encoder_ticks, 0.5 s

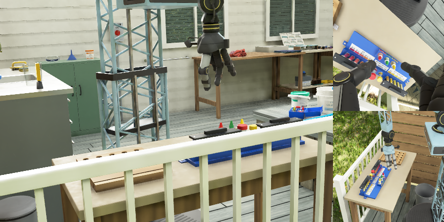R joints 5 53 -7 134 -58 -9 -57, 461 -76 230, -2 3 -100, -27 96 4, 59, tips 0 -42 176, 30 124 157, 0 40 178, -30 125 157. Torso joints 880. Camera 1372 -1140 432, -72 66 -21, 68 73 -5
2103,2650,1966,3569,1384,1947,1401,59,0,-42,176,30,124,157,0,40,178,-30,125,157,880

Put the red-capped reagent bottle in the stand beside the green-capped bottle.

done
